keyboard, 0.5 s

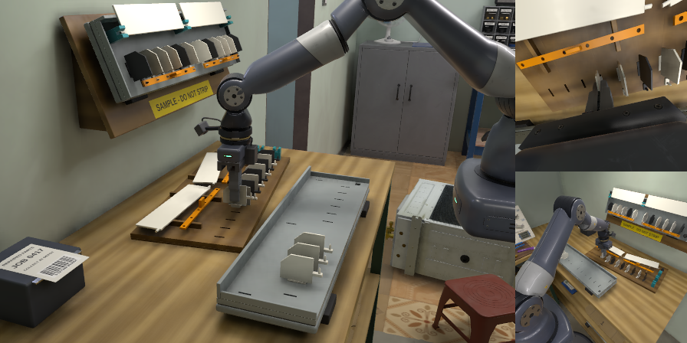R -41 412 980, 0 100 0, 22 0 98, 1. Base. Camera 467, 1 34 94, 100 -2 0

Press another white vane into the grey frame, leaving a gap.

> d51 r75 s51 e2 x1
